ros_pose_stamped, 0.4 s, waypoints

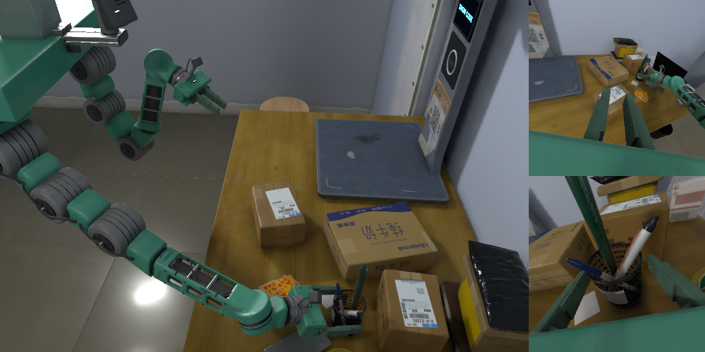R 817 -405 66, 90 29 -31, 31 -95 0, 99. L 462 36 354, 83 -42 -36, -47 -88 -5, 22. Base. Camera 659 -985 963, -6 77 -64, 100 7 0
right_pose: {position: {x: 0.8169, y: -0.4054, z: 0.0663}, orientation: {x: -0.799, y: -0.127, z: -0.580, w: 0.090}}
right_gripper: {position: 0.0993}
left_pose: {position: {x: 0.4622, y: 0.0357, z: 0.3537}, orientation: {x: 0.796, y: -0.215, z: 0.554, w: 0.116}}
left_gripper: {position: 0.0221}
base: {forward: 0.0000, left: 0.0000, turn_left: 0.000}

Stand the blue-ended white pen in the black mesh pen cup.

right_pose: {position: {x: 0.7592, y: -0.4232, z: 0.0947}, orientation: {x: -0.799, y: -0.127, z: -0.581, w: 0.091}}
left_pose: {position: {x: 0.4615, y: 0.0359, z: 0.3532}, orientation: {x: 0.796, y: -0.215, z: 0.553, w: 0.116}}
base: {forward: 0.0000, left: 0.0001, turn_left: 0.000}
